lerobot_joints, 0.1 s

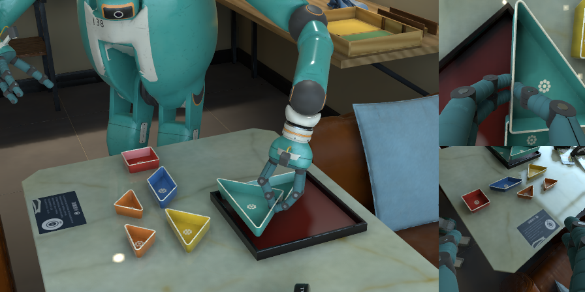R joints 42 37 -24 103 85 -81 34, 438 -52 939, 0 73 -68, 97 16 17, 126, tips 0 -75 146, 12 74 147, -12 74 147. L joints 23 65 -18 63 -96 65 -104, 449 564 761, 27 -18 -95, 0 -98 19, 0, tips 0 7 144, 12 -6 146, -12 -7 146. Torso joints 487. Base. Camera 1499 909 1441, -82 -37 -44, -40 92 -3
{"right_j1.pos": 42.0, "right_j2.pos": 36.7, "right_j3.pos": -23.5, "right_j4.pos": 103.1, "right_j5.pos": 85.0, "right_j6.pos": -80.6, "right_j7.pos": 34.4, "right_grip.pos": 100, "right_thumb_x.pos": 0.0, "right_thumb_y.pos": -74.9, "right_thumb_z.pos": 145.6, "right_index_x.pos": 11.5, "right_index_y.pos": 73.6, "right_index_z.pos": 146.7, "right_middle_x.pos": -11.5, "right_middle_y.pos": 73.6, "right_middle_z.pos": 146.7, "left_j1.pos": 22.6, "left_j2.pos": 65.1, "left_j3.pos": -17.8, "left_j4.pos": 63.2, "left_j5.pos": -96.1, "left_j6.pos": 65.1, "left_j7.pos": -104.1, "left_grip.pos": 0, "left_thumb_x.pos": 0.0, "left_thumb_y.pos": 7.4, "left_thumb_z.pos": 144.4, "left_index_x.pos": 11.5, "left_index_y.pos": -6.2, "left_index_z.pos": 145.6, "left_middle_x.pos": -11.5, "left_middle_y.pos": -6.6, "left_middle_z.pos": 145.6, "t1.pos": 487.4, "forward.pos": 0.0, "left.pos": 0.0, "turn_left.pos": 0.0}

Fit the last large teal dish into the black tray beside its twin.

{"right_j1.pos": 42.0, "right_j2.pos": 36.7, "right_j3.pos": -23.5, "right_j4.pos": 103.1, "right_j5.pos": 85.0, "right_j6.pos": -80.6, "right_j7.pos": 34.4, "right_grip.pos": 100, "right_thumb_x.pos": 0.0, "right_thumb_y.pos": -74.9, "right_thumb_z.pos": 145.6, "right_index_x.pos": 11.5, "right_index_y.pos": 73.6, "right_index_z.pos": 146.8, "right_middle_x.pos": -11.5, "right_middle_y.pos": 73.6, "right_middle_z.pos": 146.8, "left_j1.pos": 23.2, "left_j2.pos": 63.6, "left_j3.pos": -18.6, "left_j4.pos": 60.9, "left_j5.pos": -96.5, "left_j6.pos": 64.2, "left_j7.pos": -105.5, "left_grip.pos": 0, "left_thumb_x.pos": 0.0, "left_thumb_y.pos": -21.2, "left_thumb_z.pos": 125.3, "left_index_x.pos": 11.5, "left_index_y.pos": 15.3, "left_index_z.pos": 133.4, "left_middle_x.pos": -11.5, "left_middle_y.pos": 15.2, "left_middle_z.pos": 133.5, "t1.pos": 487.4, "forward.pos": -0.1, "left.pos": -0.1, "turn_left.pos": 0.0}
